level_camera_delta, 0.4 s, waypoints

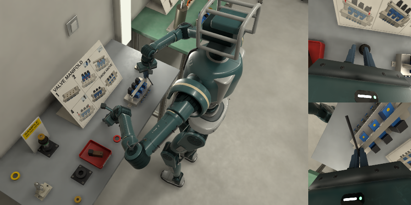R 38 1321 1050, -1 100 -2, -90 -1 -44, 5. L -173 1336 757, -48 82 32, 56 1 83, 24. Base. Camera 1419, 6 84 54, 100 -7 0

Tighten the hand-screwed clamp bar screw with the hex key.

R500500500500496500495 L500500500
